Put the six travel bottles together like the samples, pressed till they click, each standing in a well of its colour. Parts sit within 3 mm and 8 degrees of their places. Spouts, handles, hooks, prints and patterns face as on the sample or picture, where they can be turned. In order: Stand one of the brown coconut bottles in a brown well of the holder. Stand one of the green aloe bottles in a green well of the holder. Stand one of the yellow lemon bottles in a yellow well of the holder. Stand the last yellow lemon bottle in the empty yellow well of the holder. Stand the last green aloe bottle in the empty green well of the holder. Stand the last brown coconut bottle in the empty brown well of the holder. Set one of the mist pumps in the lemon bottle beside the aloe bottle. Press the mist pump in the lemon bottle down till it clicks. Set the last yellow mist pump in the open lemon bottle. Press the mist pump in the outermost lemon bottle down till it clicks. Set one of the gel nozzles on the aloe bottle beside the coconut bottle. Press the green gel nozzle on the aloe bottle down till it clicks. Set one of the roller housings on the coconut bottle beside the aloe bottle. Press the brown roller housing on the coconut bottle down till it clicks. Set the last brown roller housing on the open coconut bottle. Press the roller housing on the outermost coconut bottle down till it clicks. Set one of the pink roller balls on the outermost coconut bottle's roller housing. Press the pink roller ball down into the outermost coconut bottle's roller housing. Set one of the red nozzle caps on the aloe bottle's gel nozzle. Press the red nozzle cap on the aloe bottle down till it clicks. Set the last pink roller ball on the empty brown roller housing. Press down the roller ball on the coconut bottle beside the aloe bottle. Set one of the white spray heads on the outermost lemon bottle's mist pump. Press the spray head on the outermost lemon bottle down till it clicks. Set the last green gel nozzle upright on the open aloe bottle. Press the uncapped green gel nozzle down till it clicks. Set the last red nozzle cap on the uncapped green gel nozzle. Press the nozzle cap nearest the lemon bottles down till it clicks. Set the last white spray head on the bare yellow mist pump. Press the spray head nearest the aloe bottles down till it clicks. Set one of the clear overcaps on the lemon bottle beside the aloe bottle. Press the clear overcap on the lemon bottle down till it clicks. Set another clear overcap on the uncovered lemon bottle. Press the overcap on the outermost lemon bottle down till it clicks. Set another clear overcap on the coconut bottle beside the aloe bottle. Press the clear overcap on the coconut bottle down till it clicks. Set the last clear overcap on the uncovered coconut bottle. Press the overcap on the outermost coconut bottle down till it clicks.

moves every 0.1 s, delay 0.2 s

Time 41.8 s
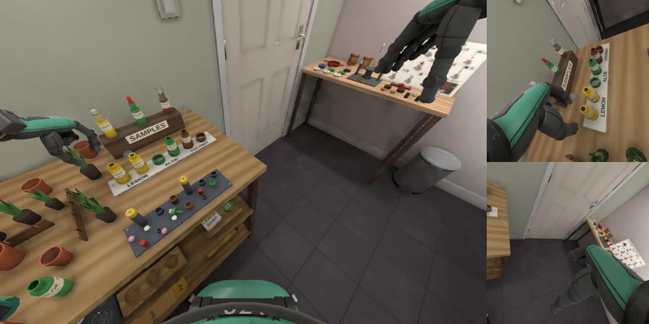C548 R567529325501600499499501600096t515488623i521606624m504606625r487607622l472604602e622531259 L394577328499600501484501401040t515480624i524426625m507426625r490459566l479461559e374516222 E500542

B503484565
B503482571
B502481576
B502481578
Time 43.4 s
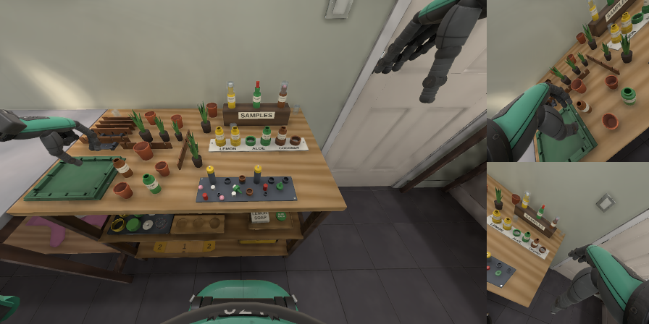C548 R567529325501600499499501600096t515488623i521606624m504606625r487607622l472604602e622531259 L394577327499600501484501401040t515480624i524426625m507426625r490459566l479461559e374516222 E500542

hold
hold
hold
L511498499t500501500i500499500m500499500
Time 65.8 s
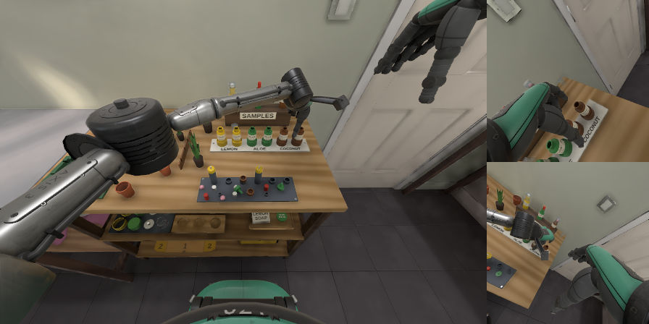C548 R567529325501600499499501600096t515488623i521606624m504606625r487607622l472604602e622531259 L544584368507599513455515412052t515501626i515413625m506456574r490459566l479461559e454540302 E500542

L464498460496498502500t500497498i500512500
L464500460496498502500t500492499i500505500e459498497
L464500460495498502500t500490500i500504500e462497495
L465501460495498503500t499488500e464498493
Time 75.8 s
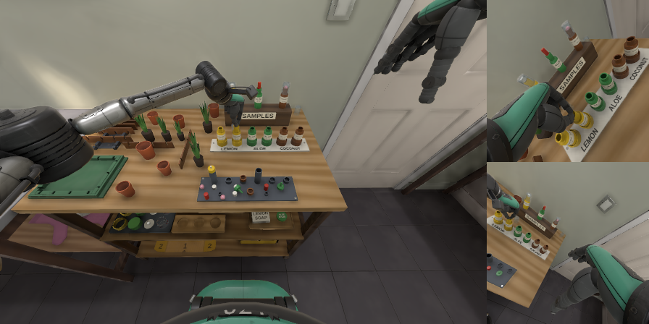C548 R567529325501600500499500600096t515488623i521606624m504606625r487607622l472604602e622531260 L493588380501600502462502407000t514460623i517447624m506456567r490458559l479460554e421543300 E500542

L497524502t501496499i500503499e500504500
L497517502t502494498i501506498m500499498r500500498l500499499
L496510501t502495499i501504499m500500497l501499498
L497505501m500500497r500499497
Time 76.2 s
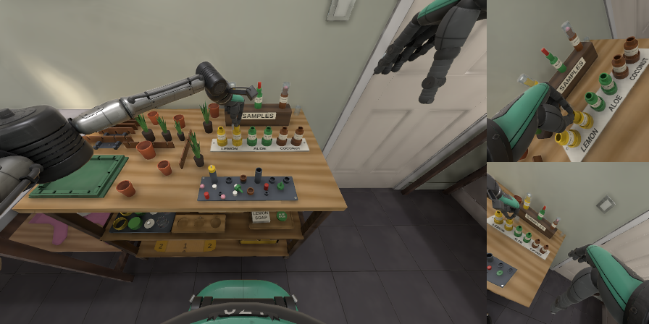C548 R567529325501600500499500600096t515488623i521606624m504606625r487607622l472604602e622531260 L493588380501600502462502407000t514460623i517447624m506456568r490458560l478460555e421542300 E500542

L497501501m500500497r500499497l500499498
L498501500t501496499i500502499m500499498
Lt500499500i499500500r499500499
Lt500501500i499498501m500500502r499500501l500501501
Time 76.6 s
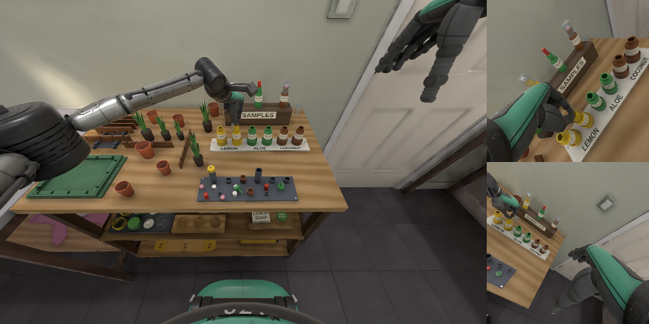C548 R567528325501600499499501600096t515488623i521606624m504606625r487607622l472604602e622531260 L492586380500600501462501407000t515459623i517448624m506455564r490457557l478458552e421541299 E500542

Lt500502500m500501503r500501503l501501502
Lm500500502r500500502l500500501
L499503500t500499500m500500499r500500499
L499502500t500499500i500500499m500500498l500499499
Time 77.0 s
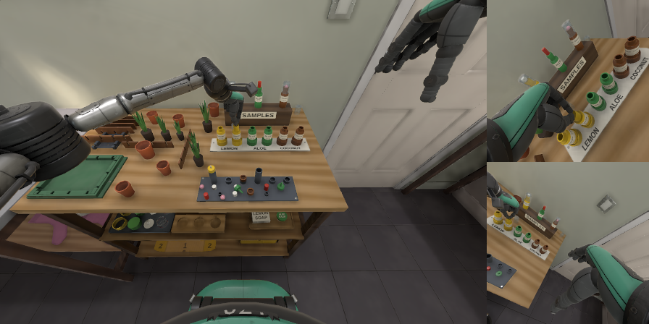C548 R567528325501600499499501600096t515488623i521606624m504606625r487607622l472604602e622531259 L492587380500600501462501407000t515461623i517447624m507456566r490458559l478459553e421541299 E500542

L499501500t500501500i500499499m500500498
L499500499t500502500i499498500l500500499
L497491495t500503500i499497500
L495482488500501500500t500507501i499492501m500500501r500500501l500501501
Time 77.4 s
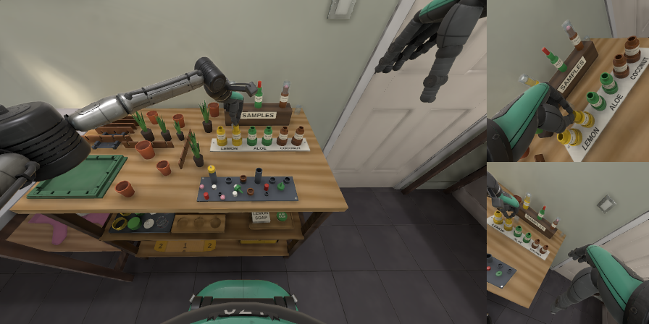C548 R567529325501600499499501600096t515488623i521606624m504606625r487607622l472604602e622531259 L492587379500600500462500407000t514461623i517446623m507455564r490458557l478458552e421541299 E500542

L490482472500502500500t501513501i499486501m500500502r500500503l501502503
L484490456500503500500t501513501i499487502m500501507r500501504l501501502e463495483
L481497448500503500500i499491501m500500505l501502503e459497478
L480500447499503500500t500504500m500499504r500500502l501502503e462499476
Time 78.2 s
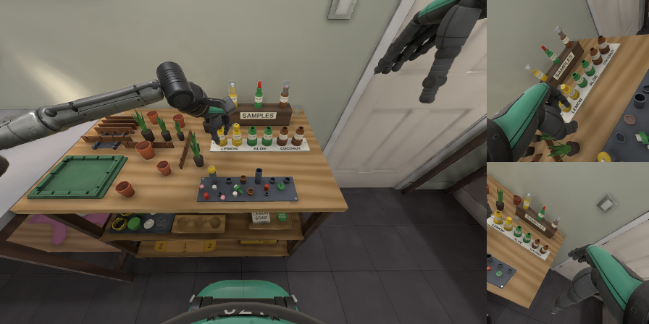C548 R567529325500600499499501600096t515488623i521606624m504606625r487607622l472604602e622531259 L480582346500600502456501410020t515477624i515429625m507456571r490459563l479462557e394539283 E500542

L488509467499504500500r500500502l500499501
L492510478m500500502
L496507489499502501500m500500501r500501501l501500501
hold
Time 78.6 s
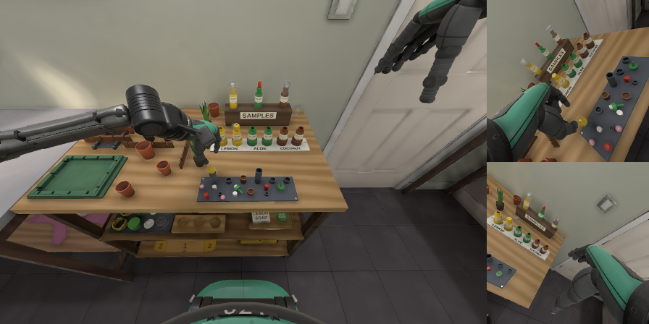C548 R567529325501600499499501600096t515488623i521606624m504606625r487607622l472604602e622531259 L475586331500600501452501412020t515477624i515428625m506456574r490459565l478461559e386540273 E500542

hold
hold
L500504499499500499500
L500509499
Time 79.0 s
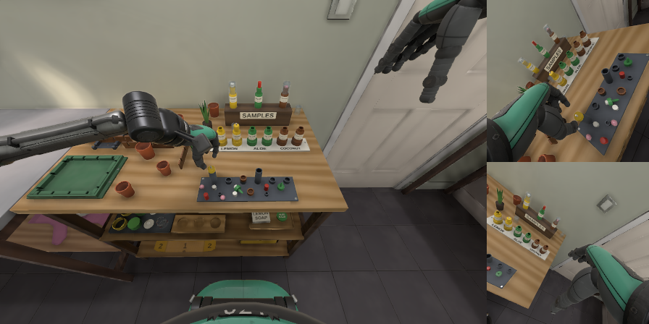C548 R567529325501600499499501600096t515488623i521606624m504606625r487607622l472604602e622531259 L474586330499600501451500413020t515477624i515428625m506456574r490460566l479461559e385540273 E500542

L500513500
L500515500
L500514500
L500512500
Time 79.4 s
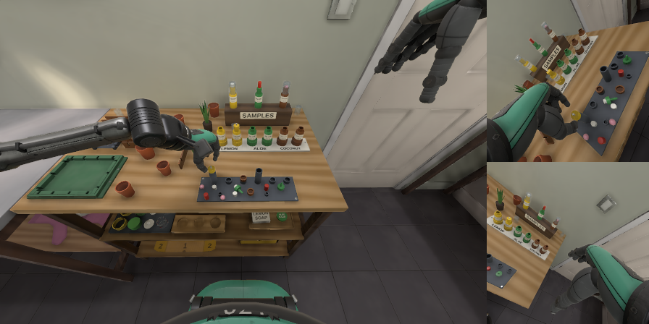C548 R567529325501600499499501600096t515488623i521606624m504606625r487607622l472604602e622531259 L475591330500600500451500413020t515477624i515428625m506456574r490460566l479461559e386542272 E500542

L500509500
L500506500
L500503500
hold
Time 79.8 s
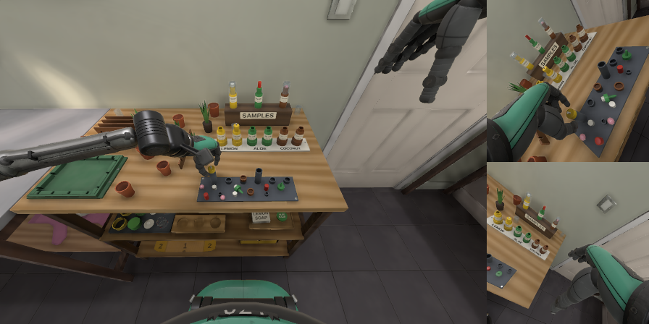C548 R567529325501600499499501600096t515488623i521606624m504606625r487607622l472604602e622531259 L475595330500600500451500413020t515477624i515428625m506456574r490460566l479461559e386544272 E500542

hold
hold
Lt500495500i500506500
Lt500490500i500511500
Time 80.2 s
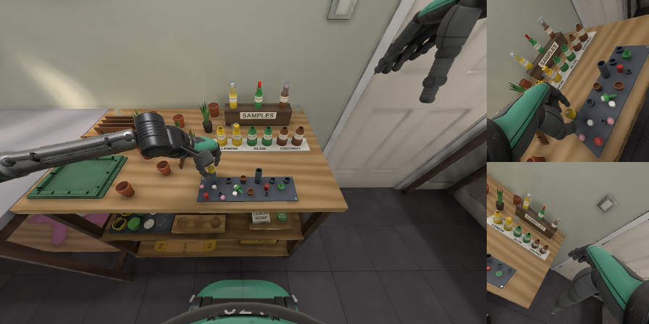C548 R567529325501600499499501600096t515488623i521606624m504606625r487607622l472604602e622531259 L475595330500600500451500413020t515477624i515428625m506456574r490460566l479461559e386544272 E500542

Lt500497500i500503500
Lt500493499i501507498m500500498r500499498l500499498
Lt500499500i500503499m500500501r500500501l500499500
Lt500495499i500507499m500500499r500500499l500500499
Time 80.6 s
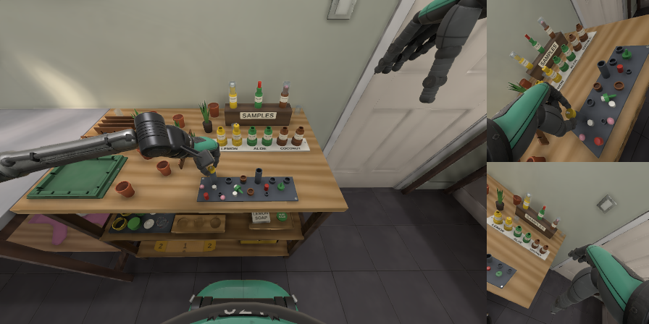C548 R567529325501600499499501600096t515488623i521606624m504606625r487607622l472604602e622531259 L475595330500600500451500413010t515471624i516436625m506456573r490460565l479461559e386544272 E500542

Lt501493498i501509498m500500497r500500497l500500497
Li501508498r500500497l501500497
L500492500t500492498i501508498m500500497r500500497e499493501
L500478500m500500497r500500497l501499498
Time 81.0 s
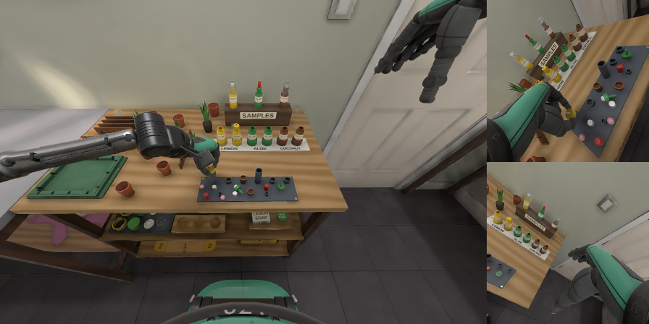C548 R567529325501600499499501600096t515488623i521606624m504606625r487607622l472604602e622531259 L475595330500600500451500413008t515470624i515438625m506456571r490460563l479461556e386544272 E500542

L500465502m500500497l500500498
L501457506t501492498m500500497r500500497l500500498
L501461518m500500497r500499497l500500498
L502473536
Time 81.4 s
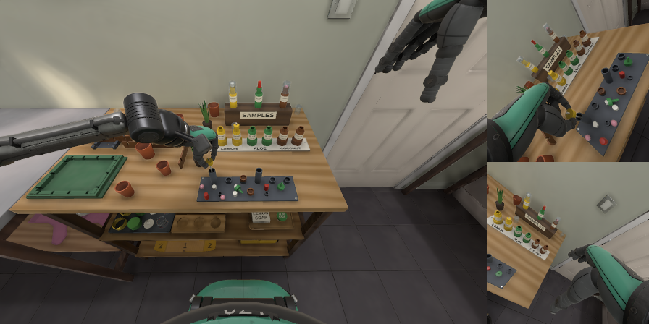C548 R567528325501600499499501600096t515488623i521606624m504606625r487607622l472604602e622531259 L475582332500600500451500413009t515470624i515438625m506456567r490460560l479460554e386539273 E500542

L503484548m500500497r500499498l500499498
L503490553e523495524
L503493553e524495523
L503494552m500499499r499499499l500499499e525497522
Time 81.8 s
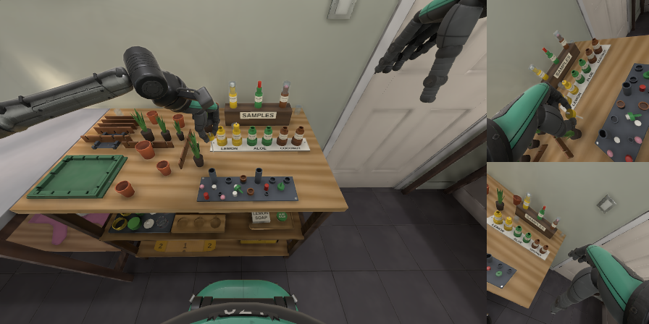C548 R567529325501600499499501600096t515488623i521606624m504606625r487607622l472604602e622531259 L476574350500600499451499413009t515470624i515438625m506456564r490459557l479459551e393536282 E500542

L502497550e527500521
L502499547e527500519
L502502538
L501506527
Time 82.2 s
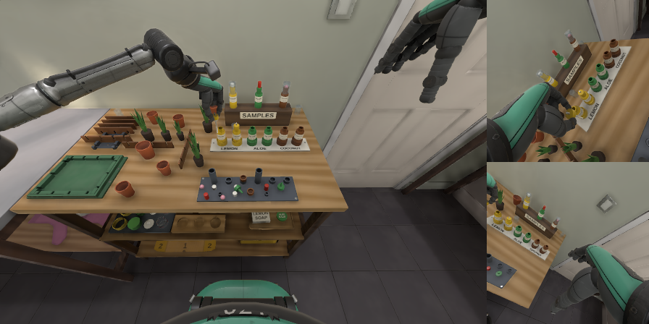C548 R567529325501600499499501600096t515488623i521606624m504606625r487607622l472604602e622531259 L477572371500600499451499413009t515470624i515438625m506455563r490458556l478458551e405535292 E500542

L500506516
L499503507
hold
hold
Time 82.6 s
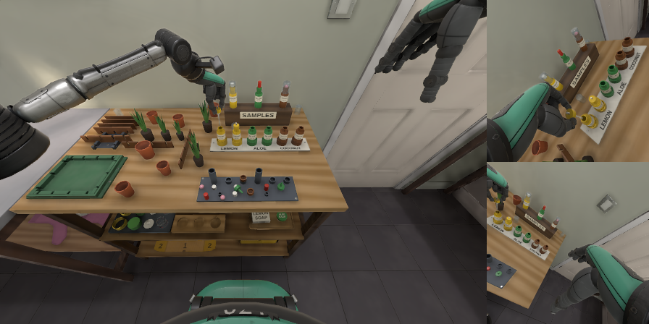C548 R567529325501600499499501600096t515488623i521606624m504606625r487607622l472604602e622531259 L477573379500600500451500413009t515470624i515438625m506455563r490458556l478458551e410536295 E500542

hold
L501504500
L502508500500500499500
L501512500
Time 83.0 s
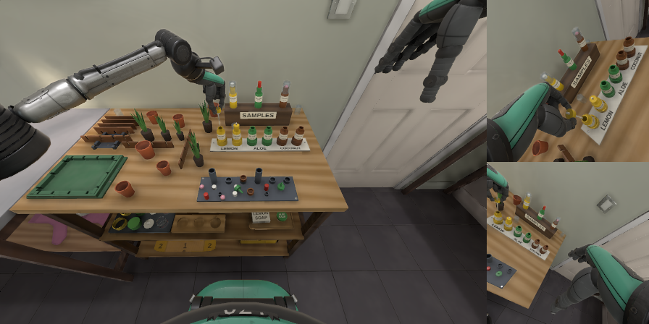C548 R567529325501600499499501600096t515488623i521606624m504606625r487607622l472604602e622531259 L477574379501600500451500413009t515470624i515438625m506455563r490458556l478458551e410536295 E500542

L500515500
L500519500
L500521500
L500519500
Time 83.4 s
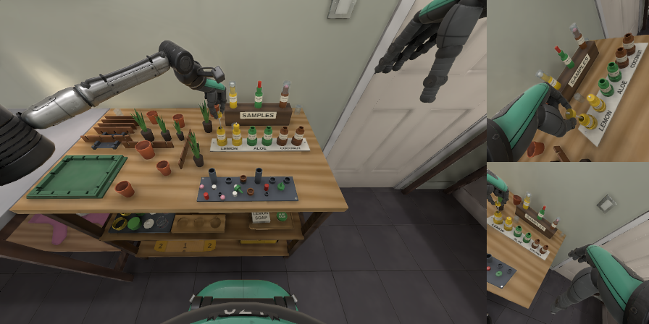C548 R567529325501600499499501600096t515488623i521606624m504606625r487607622l472604602e622531259 L477580379501600500451500413009t515470624i515438625m506455563r490458556l478458551e410539294 E500542

L500517500
L500514499
L500511499
L500508500
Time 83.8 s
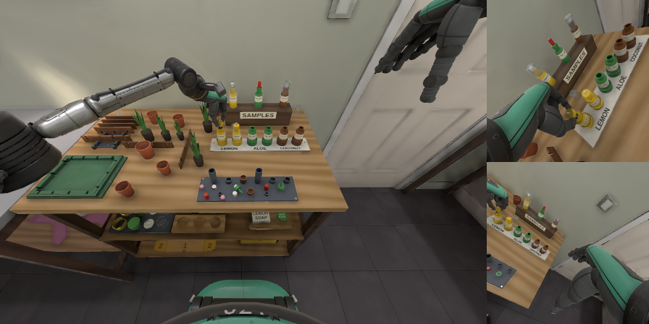C548 R567529325501600499499501600096t515488623i521606624m504606625r487607622l472604602e622531259 L477588379501600500451500413009t515470624i515438625m506455563r490458556l478458551e410543294 E500542

L500505500e500498500
L500502500
hold
hold
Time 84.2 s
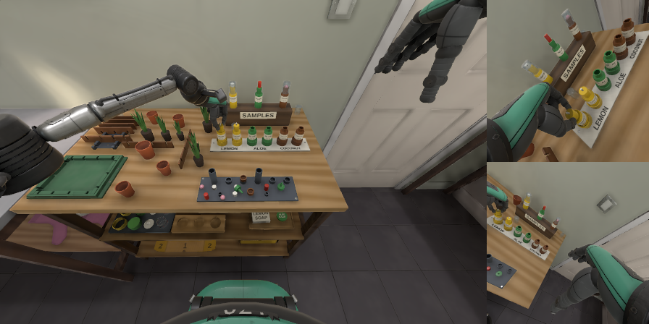C548 R567529325501600499499501600096t515488623i521606624m504606625r487607622l472604602e622531259 L477591379501600500451501413009t515470624i515438625m506455563r490458556l478458551e410543294 E500542

hold
Lt501496499i501504499
L500499500t500501500i500501500
Li500499500
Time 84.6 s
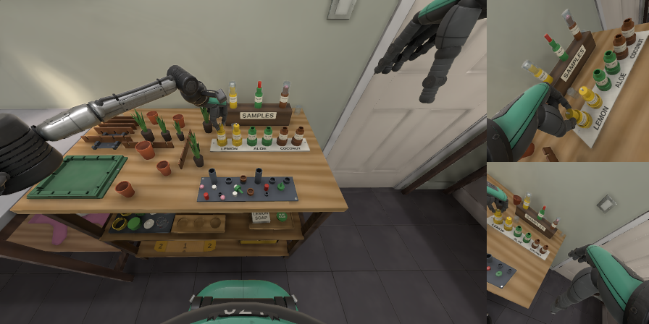C548 R567529325501600499499501600096t515488623i521606624m504606625r487607622l472604602e622531259 L477591379501600500451501413009t515470624i515438625m506455563r490458556l478458551e410543294 E500542

L500497500t500501500i500498500
L499494500500500501500t500502500i500498500
L499490499t500503500i500497500
L499489499t500503500i500496500m500500502r500501501l500501501
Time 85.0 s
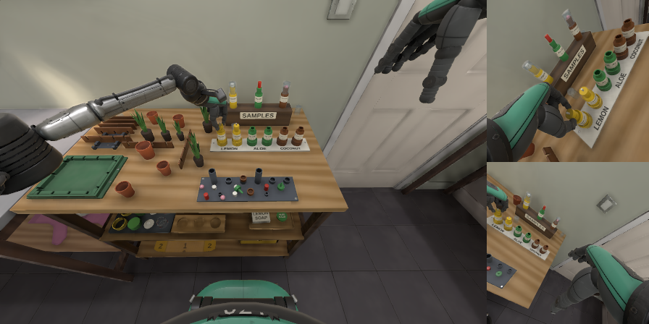C548 R567529325501600499499501600096t515488623i521606624m504606625r487607622l472604602e622531259 L477589379501600500451500413012t515472624i515436625m506455563r490458556l478458551e410542294 E500542

L499491500m500499504r500503503
L500495500m500502507r500501506l500501504
Lr500500505
Lm500500504r500500504l501501506
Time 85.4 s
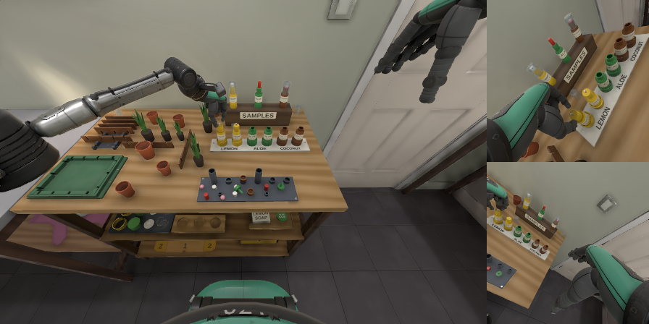C548 R567529325501600499499501600096t515488623i521606624m504606625r487607622l472604602e622531259 L477586379500600500451500413017t515475624i515432625m506455567r490460559l478460552e410541294 E500542

Lm500500502l501501504
Lt500498500i499503500m500500504r500500504l501501504
Lt500492500i500508500
Lt500496500i500505500
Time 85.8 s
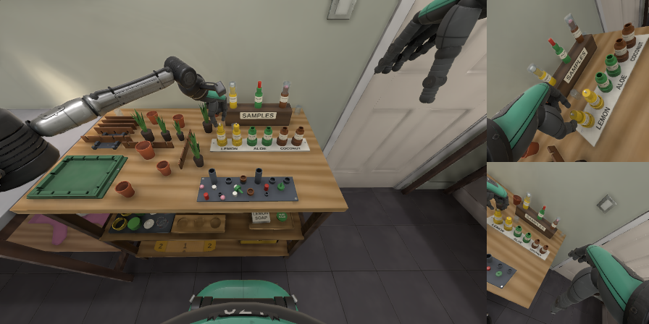C548 R567529325501600499499501600096t515488623i521606624m504606625r487607622l472604602e622531259 L477586379500600500451500413014t515474624i515433626m507457573r490460565l479461559e410541294 E500542

Lt501490498i502511497m500500499r500500499l500500499
Lt500500501i500503500m500500501r501500500l501500500
Lt500498501i500503501m500500501r500500501l500500501
Lt500499501r500500501l500500501
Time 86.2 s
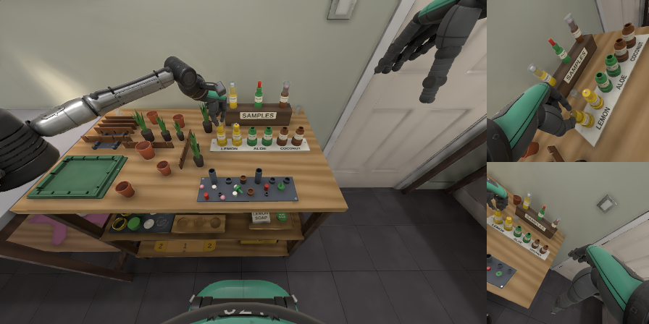C548 R567529325501600499499501600096t515488623i521606624m504606625r487607622l472604602e622531259 L477586379500600500451500413002t515467623i516442624m507457573r490460565l479461559e410541294 E500542

Lt501493498i501507498
Lt500497500i500500499
L499502500501500501500i500498500
L499505500
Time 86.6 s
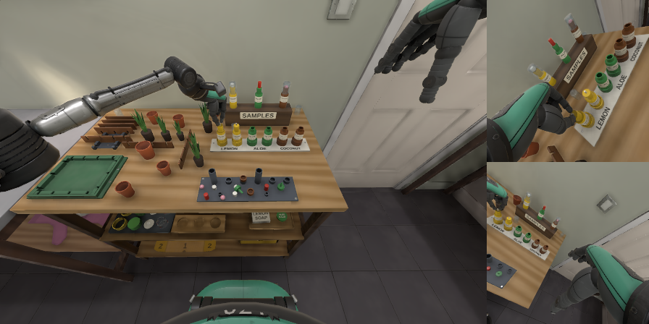C548 R567529325501600499499501600096t515488623i521606624m504606625r487607622l472604602e622531259 L477586379500600500451500413000t516463624i516445624m507456574r490460566l479461560e410541294 E500542

L499507499
L500508500
L500512500
L500517500
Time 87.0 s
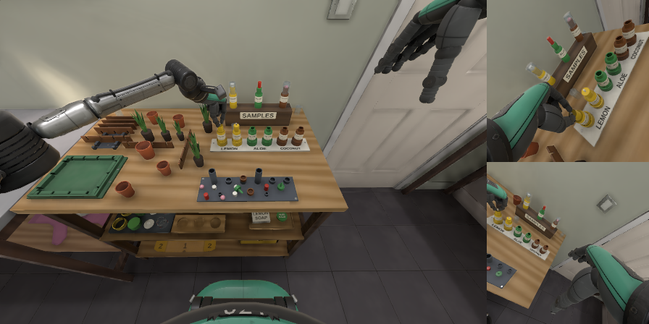C548 R567529325501600499499501600096t515488623i521606624m504606625r487607622l472604602e622531259 L477588380500600501451501413000t515464625i516442625m507456575r490460566l479461560e410542294 E500542

L499520499
L499523499
L499524500
L499523500i499499501
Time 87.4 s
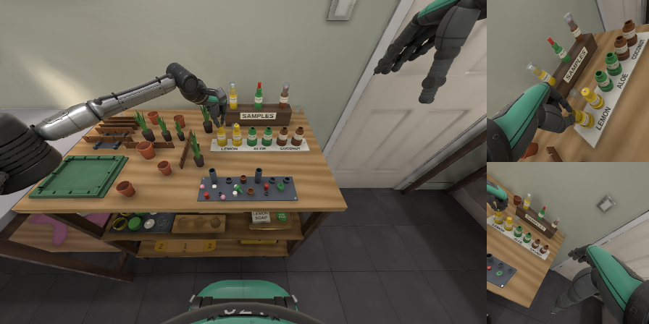C548 R567529325501600500499500600096t515488623i521606624m504606625r487607622l472604602e622531260 L477588381500600503451503413000t515464624i516443625m507456575r490460566l479461560e410543295 E500542

L499516500t501501500
L499509500
L499504499
L499500499i500497501
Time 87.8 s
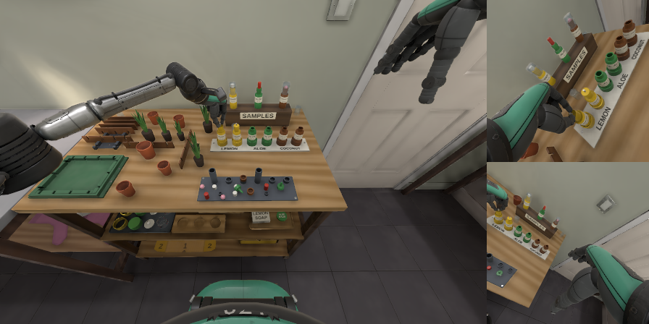C548 R567529325501600499499501600096t515488623i521606624m504606625r487607622l472604602e622531260 L477588380500600502451502413000t515465624i516443625m507456575r490460566l479461560e410543295 E500542

L499500499i499497501
hold
hold
Lt500499500
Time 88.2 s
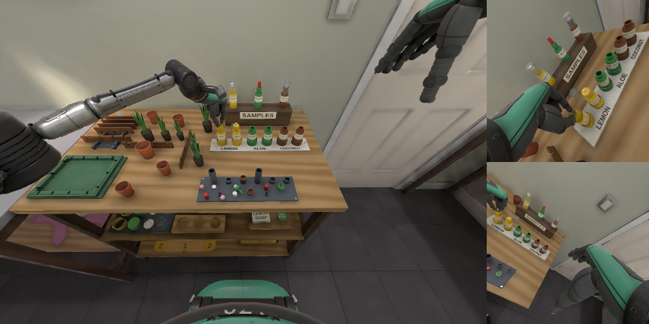C548 R567529325501600499499501600096t515488623i521606624m504606625r487607622l472604602e622531259 L477588379500600501451501413001t515465624i516442626m507456575r490460566l479461560e410542294 E500542

Lt499502500i499496500
L500500500t500508500i499489500
Lt500512500i499483499
L500499500t500510500i499484499
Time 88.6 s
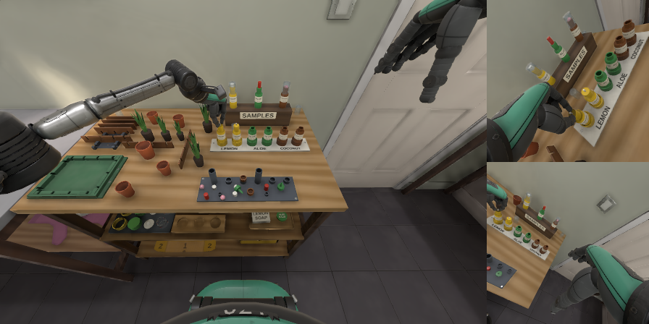C548 R567529325501600499499501600096t515488623i521606624m504606625r487607622l472604602e622531259 L477588379499600501451500413005t515467624i515438626m507456575r490460566l479461560e410542294 E500542

L500497500i500489499
L502489497500499500500i500501500
L507483493500498500500i500506500
L518487482500496500500e498491500
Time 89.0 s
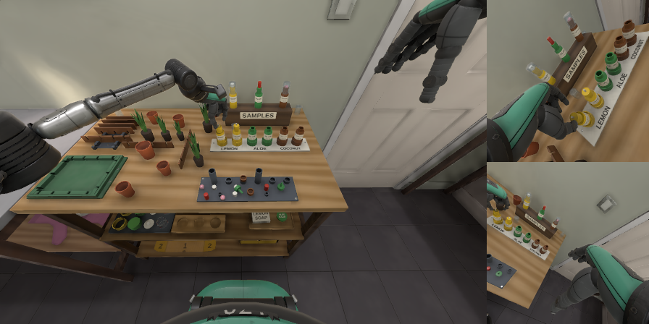C548 R567529325501600499499501600096t515488623i521606624m504606625r487607622l472604602e622531259 L477586379499600500451500413022t515477624i515423625m507456575r490460566l479461560e410542294 E500542

L529496470500495500500i500503500
L533503464500494500500
L534505463500494500500
L534507463499494500500
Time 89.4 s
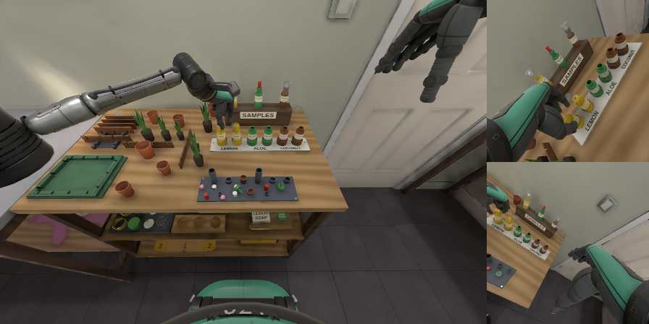C548 R567529325501600499499501600096t515488623i521606624m504606625r487607622l472604602e622531259 L487583368500600501458501409020t515477624i515429625m507456574r490460566l479461560e410539294 E500542

L534508464499494500500
L534508464500494500500e516502507
L534509464500493500500e519502508
L534509464500493500500e523504508
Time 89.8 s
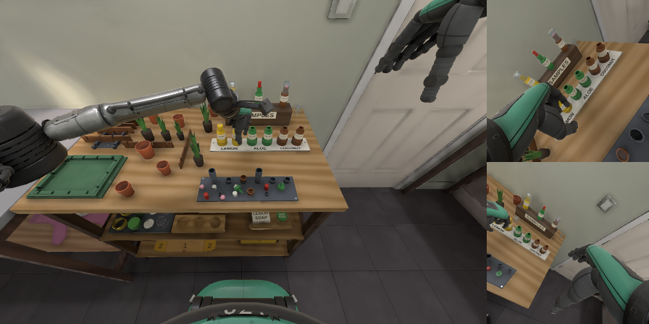C548 R567529325501600499499501600096t515488623i521606624m504606625r487607622l472604602e622531259 L502586353500600501466501406020t515477624i515429625m507456574r490460566l479461560e415541296 E500542

L534510464499494500500e526506508
L533511464499494500500e529507508
L532512465500494500500e531508507
L530511468500494500500e531508505
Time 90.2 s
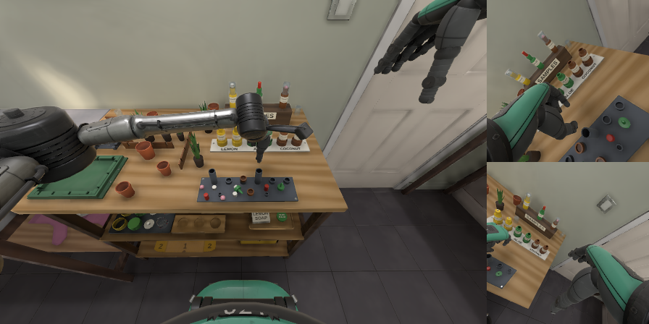C548 R567529325501600499499501600096t515488623i521606624m504606625r487607622l472604602e622531259 L516591337500600500476500403020t515477624i515429625m507456574r490460566l479461560e426543300 E500542

L526511472500494500500e530508503
L519512479500493500500e525508502
L513510486500494500500
L507506493
